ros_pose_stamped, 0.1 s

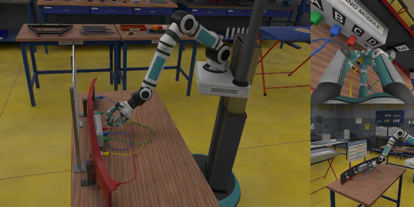R 632 365 79, 72 23 -66, 10 -97 -23, 13, tips 0 -14 144, 10 -4 143, 7 10 142, -6 18 145, -13 -10 145. Base. Camera 345 1569 910, 3 -87 -50, -99 -8 7
pose: {position: {x: 0.6318, y: 0.3651, z: 0.0792}, orientation: {x: -0.910, y: 0.002, z: -0.394, w: 0.127}}
gripper: {position: 0.0135}
thumb: {thumb_x: 0.0000, thumb_y: -0.0138, thumb_z: 0.1439}
index: {index_x: 0.0102, index_y: -0.0037, index_z: 0.1429}
middle: {middle_x: 0.0067, middle_y: 0.0098, middle_z: 0.1425}
ring: {ring_x: -0.0056, ring_y: 0.0176, ring_z: 0.1447}
little: {little_x: -0.0134, little_y: -0.0098, little_z: 0.1448}
base: {forward: 0.0000, left: 0.0000, turn_left: 0.000}

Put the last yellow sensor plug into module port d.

pose: {position: {x: 0.6388, y: 0.3676, z: 0.0794}, orientation: {x: -0.908, y: -0.007, z: -0.398, w: 0.126}}
gripper: {position: 0.0000}
thumb: {thumb_x: 0.0000, thumb_y: -0.0128, thumb_z: 0.1430}
index: {index_x: 0.0092, index_y: -0.0036, index_z: 0.1420}
middle: {middle_x: 0.0061, middle_y: 0.0087, middle_z: 0.1416}
ring: {ring_x: -0.0064, ring_y: 0.0083, ring_z: 0.1414}
little: {little_x: -0.0093, little_y: -0.0028, little_z: 0.1421}
base: {forward: 0.0001, left: 0.0000, turn_left: 0.000}
